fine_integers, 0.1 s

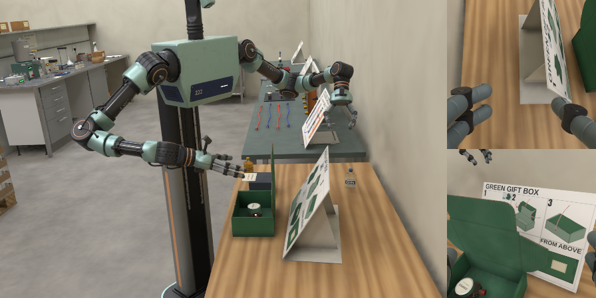R 401 -172 1090, 46 83 -33, 87 -49 -1, 126, tips 0 -75 146, 12 74 147, -12 74 147. L 501 333 1119, 28 -50 -82, -87 -49 0, 59, tips 0 39 145, 12 -38 147, -12 -38 146. Base. Camera 1346 -1094 1599, -69 64 -32, 70 71 -7
40112,-17218,108965,-18720,-10921,-13216,12610,0,-7496,14555,1151,7374,14670,-1151,7373,14670,50149,33263,111937,23624,-13812,7433,5937,0,3889,14535,1152,-3755,14665,-1152,-3761,14627,0,0,0

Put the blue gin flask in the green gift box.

40106,-17379,108947,-18692,-10895,-13227,12610,0,-7487,14560,1151,7360,14675,-1151,7360,14675,50129,33062,112004,23653,-13835,7410,5971,0,3916,14538,1151,-3784,14669,-1151,-3793,14631,-11,1021,52
